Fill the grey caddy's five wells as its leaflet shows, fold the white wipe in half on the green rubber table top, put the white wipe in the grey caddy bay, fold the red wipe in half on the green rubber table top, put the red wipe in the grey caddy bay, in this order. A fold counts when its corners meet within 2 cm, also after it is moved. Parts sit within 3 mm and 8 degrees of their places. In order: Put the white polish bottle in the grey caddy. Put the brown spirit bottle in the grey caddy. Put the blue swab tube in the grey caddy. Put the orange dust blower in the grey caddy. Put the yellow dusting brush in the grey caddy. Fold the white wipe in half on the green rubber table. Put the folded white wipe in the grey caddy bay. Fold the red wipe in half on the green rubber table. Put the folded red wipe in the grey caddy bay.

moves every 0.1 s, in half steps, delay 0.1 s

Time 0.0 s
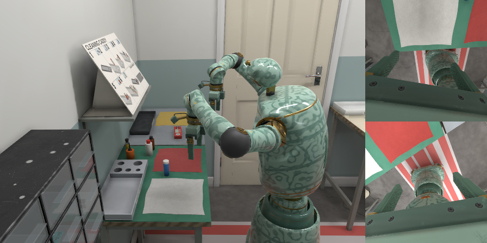C523 R537634594500600501532500595110e572578657 L507643506500600499533500594110e534598440

hold
R502500499
R504500495496502498500
R505500489490506497500e502504506 L502498499
R507500483484512494500e506502508
R511500475478518494500e507506513
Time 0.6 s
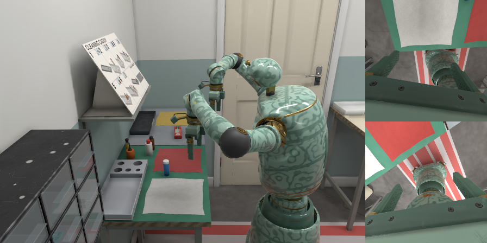C523 R537634591502600494536505593110e572579658 L507643506500600500533500594110e535598440

R514498465470524489500e506514518
R514494458465528486500e506518523 L501500502
R514486451457534482500e509520526
R514474443451542476500e514520529
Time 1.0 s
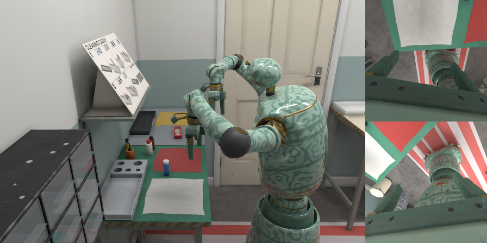C523 R540633583508595469556522580110e574582663 L507643506500600500533500594110e534598440

R510464441447550471500e515524531
R502452442444556464500e515526531
R490436445437562454500e519530536
R477420455434568446500e521532536
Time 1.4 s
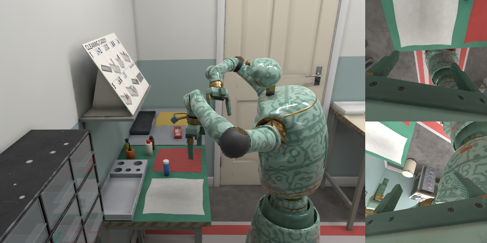C523 R540624570509571431588527540110e577587669 L507643506500600500533500594110e534598440

R461410469431572439500e524534537
R443406489427576429500e528538539
R425406512426578421500e530538538
R409416541422578413500e530540535
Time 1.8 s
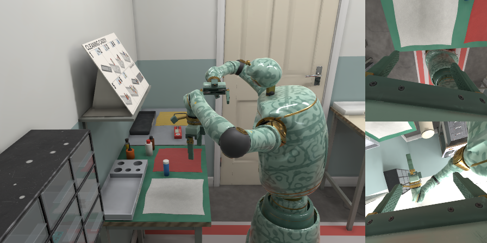C523 R529604567488528405597483482110e582593676 L507643506500600500533500594110e534598440

R395432570419578408500e533538533
R388456601415578403500
R391486623415578403500
R398520642414578402500
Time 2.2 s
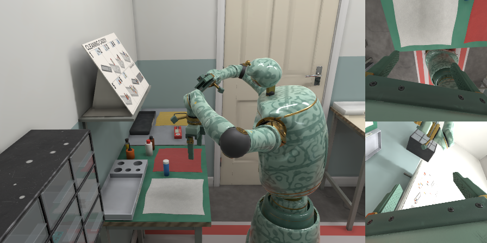C523 R506594586443497418543414473110e589601683 L507643506500600500533500594110e534598440

R416554654415576403500
R440584656418574406500
R468608654422574408500
R496624641428572414500
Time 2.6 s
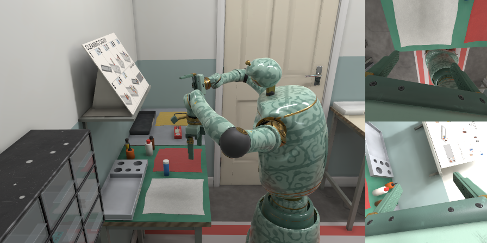C523 R492610618410512458474407527110e598608688 L507643506500600500533500594110e534598440

R522632630432572419500
R545632610439570423500e539524514
R565630594446566428500e533524508
R578620574455560434500e532518507
